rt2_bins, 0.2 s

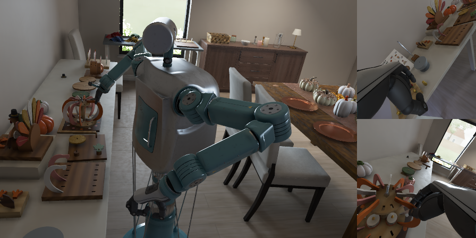R 156 -673 163, 30 -16 -94, -40 -92 3, 6, tips 15 36 125, 24 58 126, 7 58 125. L 318 453 282, 0 0 -100, -82 57 0, 20, tips 17 -22 106, 17 -71 108, 6 -44 74. Base. Camera 601 1005 907, -49 -76 -43, -86 49 11

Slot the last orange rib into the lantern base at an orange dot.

0 128 128 138 128 128 128 217 128 126 128 128 131 128 128 129 128 128 128 128 128 128 128 202 128 128 128 128 128 128 128 128 128 128 128 128
